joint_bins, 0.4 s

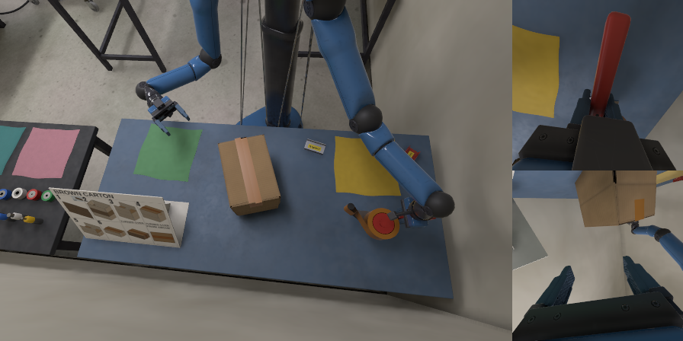R joints 26 1 101 92 -96 -78, 479 -160 240, 33 94 0, -94 33 0, 86. L joints 58 47 48 0 -95 59, 401 735 123, -1 0 -100, 89 46 -1, 26. Torso joints 711. Base. Camera 755 391 1067, -28 -21 -94, -47 88 -6

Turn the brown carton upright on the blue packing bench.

128 128 129 128 128 129 232 128 128 129 129 127 128 1 98 128 128 128
